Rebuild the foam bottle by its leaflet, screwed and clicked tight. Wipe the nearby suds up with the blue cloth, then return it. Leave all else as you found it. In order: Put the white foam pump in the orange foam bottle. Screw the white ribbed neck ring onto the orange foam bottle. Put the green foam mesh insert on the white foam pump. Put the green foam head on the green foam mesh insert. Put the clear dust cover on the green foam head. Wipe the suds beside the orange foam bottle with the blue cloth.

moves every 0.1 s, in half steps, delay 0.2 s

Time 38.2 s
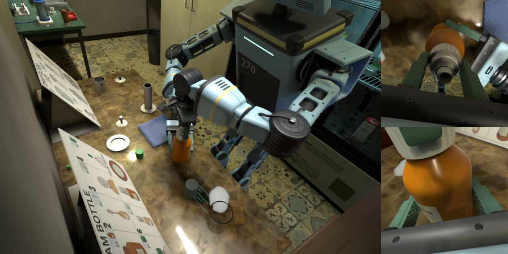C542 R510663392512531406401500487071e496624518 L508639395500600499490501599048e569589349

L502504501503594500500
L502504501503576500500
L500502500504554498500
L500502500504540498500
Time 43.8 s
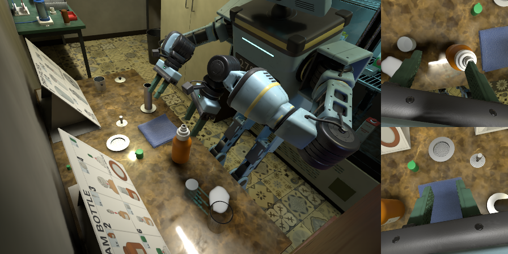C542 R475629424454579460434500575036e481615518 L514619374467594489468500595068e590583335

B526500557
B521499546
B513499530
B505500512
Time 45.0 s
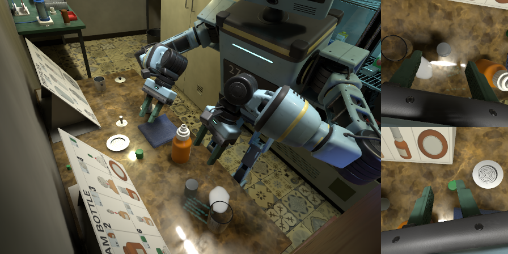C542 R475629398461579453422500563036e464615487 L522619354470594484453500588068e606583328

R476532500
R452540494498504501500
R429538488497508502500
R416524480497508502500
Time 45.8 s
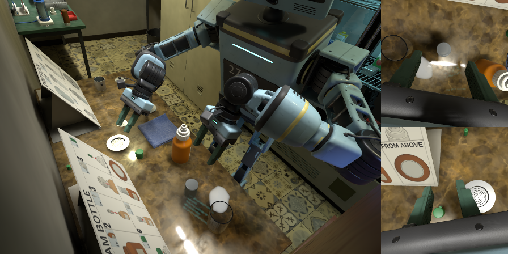C542 R449638391456578455428499569036e464616490 L522619354470594484452500588068e606583328

R407514466497508502500
R409522465497508502500
R412532466498508504500
R417544467498508504500
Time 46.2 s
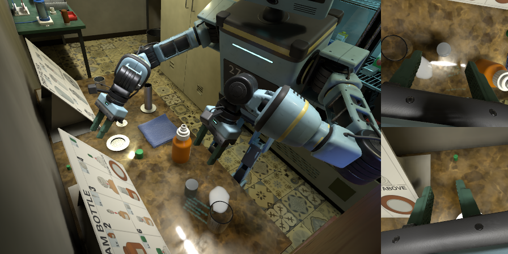C542 R429641384453577457432500574036e464614483 L522619354470594484452500588068e606583328

R425554468497508502500
R435558469497508502500
R446556474498506504500
R463544481498504504500
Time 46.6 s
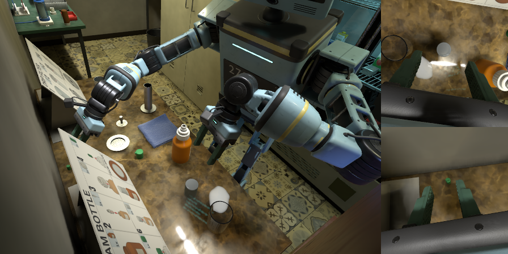C542 R412653377449576459437500578036e468613471 L522619354470594484452500588068e606583328

R478528489
R491512494498502501500
hold
hold
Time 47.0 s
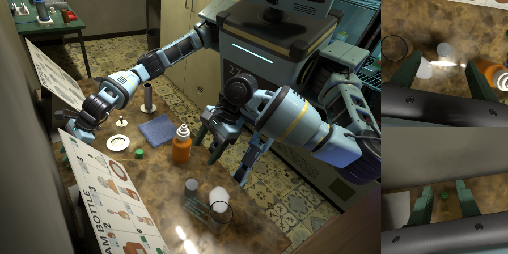C542 R406660374447574459439500579036e471613465 L522619354470594484452500588068e606583328

hold
R502516496500500500496
R506530491
R509538492500500500497
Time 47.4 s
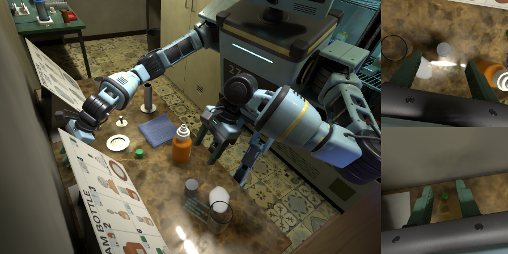C542 R407662373447574459439500579032e471613464 L522619354470594484452500588068e606583328

R505538494
R502538499500500500497e508500487
R500530500e505498489
R498514501e504502495
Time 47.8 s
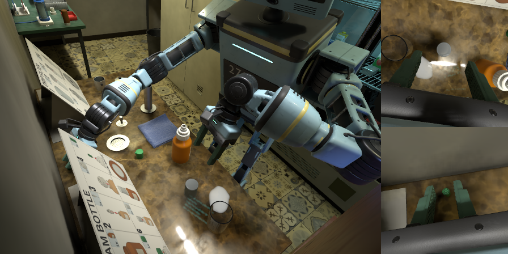C542 R408670372447574459439500579026e474615461 L522619354470594484452500588068e606583328

hold
R502500499
R500500500500500500497
hold
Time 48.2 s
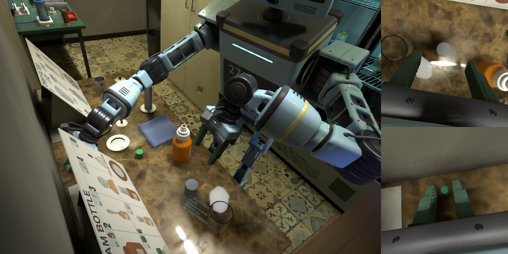C542 R408672372447574459439500579026e474615460 L522619354470594484452500588068e606583328

R500500500500500500497
hold
R500500500502500499497
hold
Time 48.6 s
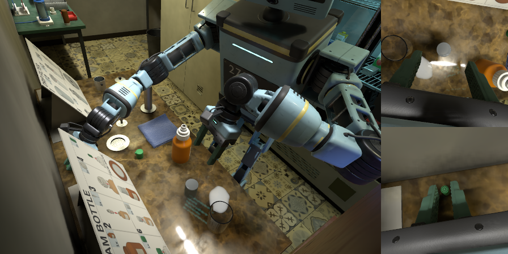C542 R408672372447574459439500579020e474615460 L522619354470594484452500588068e606583328

R502500499500500500497
hold
R500500500500500500497
hold
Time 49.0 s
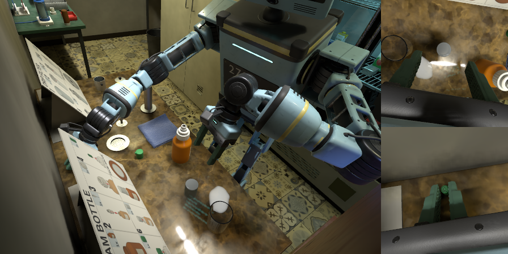C542 R408672372447575459439500579014e474615460 L522619354470594484452500588068e606583328

R500500500500500500497
hold
hold
hold
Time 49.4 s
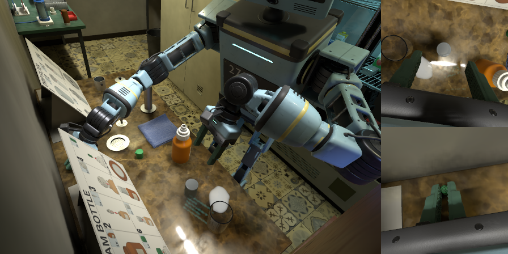C542 R408672372447575459439500579011e474615460 L522619354470594484452500588068e606583328

R500480500 L492496484498496504500
R507462503 L483490468496490508500
R525458512500498500500 L477484455494486509500
R546466525500496500500 L474482448492482510500
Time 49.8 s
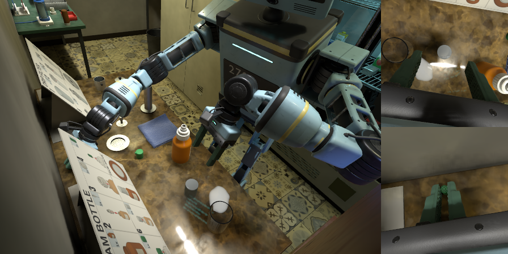C542 R408667372447574459439500579011e473614462 L520618351468593481449500586068e606582328

R563470532500494500500 L475482449491484511500
R579472538500492500500 L479486459492488510500
R587474543500492500500 L486492473497492507500
R590472543500494500500 L495496489499496503500
